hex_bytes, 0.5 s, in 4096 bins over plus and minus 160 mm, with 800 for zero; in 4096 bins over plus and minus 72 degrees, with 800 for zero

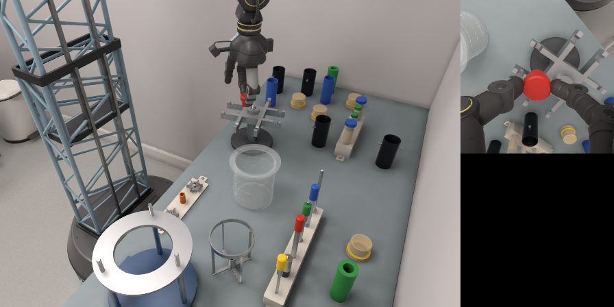R 45 524 873, -1 100 0, -23 0 97, 29, tips 0 -28 175, 30 98 175, 0 25 177, -30 98 175. Base. Camera 746, 0 65 76, 100 0 0

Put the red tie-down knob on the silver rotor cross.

655A29894800803618E86800800800800800800800800800800800800800800800
